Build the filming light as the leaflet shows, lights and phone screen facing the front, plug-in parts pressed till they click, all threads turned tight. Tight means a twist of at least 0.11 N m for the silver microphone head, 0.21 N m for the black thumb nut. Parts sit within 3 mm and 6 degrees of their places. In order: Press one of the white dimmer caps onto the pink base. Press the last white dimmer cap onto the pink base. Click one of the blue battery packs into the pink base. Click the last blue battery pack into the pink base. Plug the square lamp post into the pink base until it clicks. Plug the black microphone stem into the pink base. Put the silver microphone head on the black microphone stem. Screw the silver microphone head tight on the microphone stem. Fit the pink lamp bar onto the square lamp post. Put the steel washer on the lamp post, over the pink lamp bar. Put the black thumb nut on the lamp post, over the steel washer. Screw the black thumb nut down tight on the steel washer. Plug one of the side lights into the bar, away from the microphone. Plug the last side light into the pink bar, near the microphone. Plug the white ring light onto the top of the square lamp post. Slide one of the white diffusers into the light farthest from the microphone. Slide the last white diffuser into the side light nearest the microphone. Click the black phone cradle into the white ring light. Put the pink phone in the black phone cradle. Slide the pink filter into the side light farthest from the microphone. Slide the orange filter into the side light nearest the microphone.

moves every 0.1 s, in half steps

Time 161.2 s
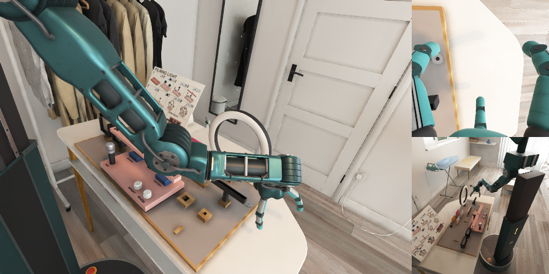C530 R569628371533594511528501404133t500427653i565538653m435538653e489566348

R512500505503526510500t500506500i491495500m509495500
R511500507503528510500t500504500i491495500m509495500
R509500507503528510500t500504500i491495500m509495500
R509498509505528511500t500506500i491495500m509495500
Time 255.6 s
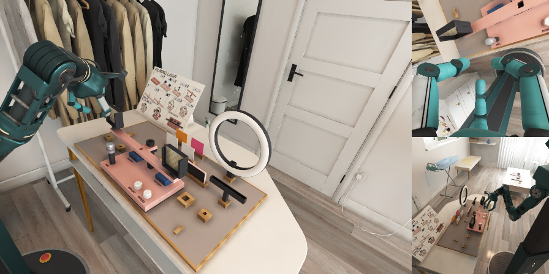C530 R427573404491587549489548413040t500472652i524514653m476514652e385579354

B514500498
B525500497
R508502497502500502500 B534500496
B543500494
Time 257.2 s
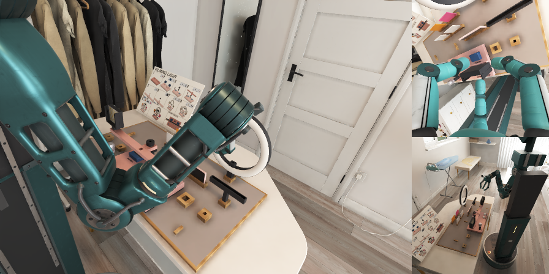C530 R514573369494586550482549414040t500472652i524514653m476514652e468579323

B529500496
B519500497
B509500498
hold
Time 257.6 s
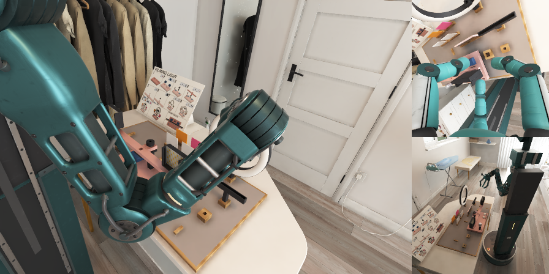C530 R523573365495586550481549415040t500472652i524514653m476514652e477579319

hold
hold
hold
hold
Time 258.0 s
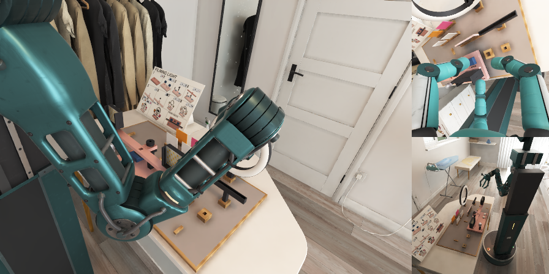C530 R522573366495586550481548415040t500472652i524514653m476514652e476579319

R501510508498498498500
R498522520495494493500
R494542536491488485500
R495562550488484481500
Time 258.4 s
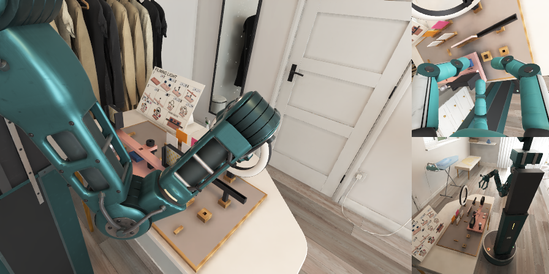C530 R522578370498588547488546412040t500472652i524514653m476514652e474580321

R498578558486480479500
R502582562486478477500
R498584564488478475500
R494582564491476473500
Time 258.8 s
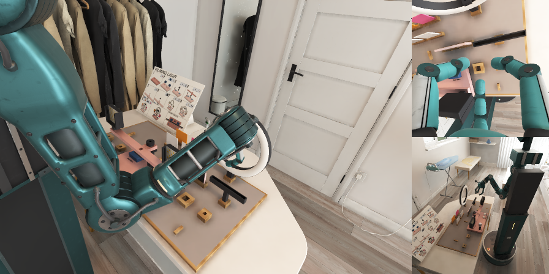C530 R522596383506593537510537407040t500472652i524514653m476514652e467582325

R500580564490478475500
R511578567490482477500
R527570573490486481500
R539560572491490485500
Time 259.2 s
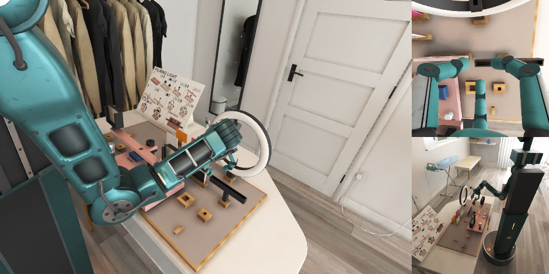C530 R524613397517594531528525408040t500472652i524514653m476514652e466581329

R544546565493496489500
R541534554493498491500
R532522541495500493500
R521512528496500496500
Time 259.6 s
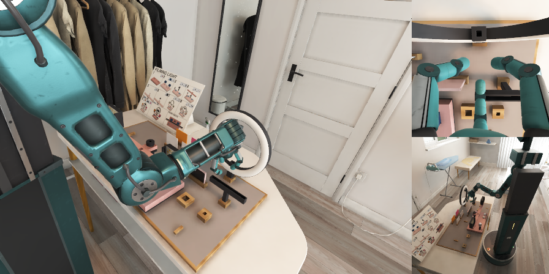C530 R533621409522594526532518407040t500472652i524514653m476514652e474577338

R511504513
hold
hold
hold
R504500504
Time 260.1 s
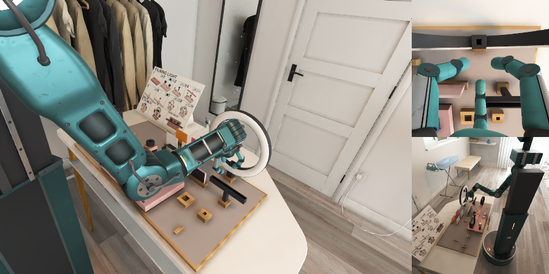C530 R534622411523594525533517407040t500472652i524514653m476514652e475577339

R509502511500498498500
R516504520
R522504524500498500500
R524508524500498500500
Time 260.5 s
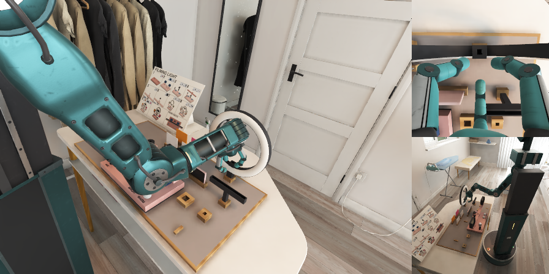C530 R537623415523594525534517407040t500472652i524514653m476514652e479574342

R522510524t500503500i497498500m502499500
R516510518t500505500i495497500m504498500
R509510511t500505500
R504508504t500505500i495497500m504498500
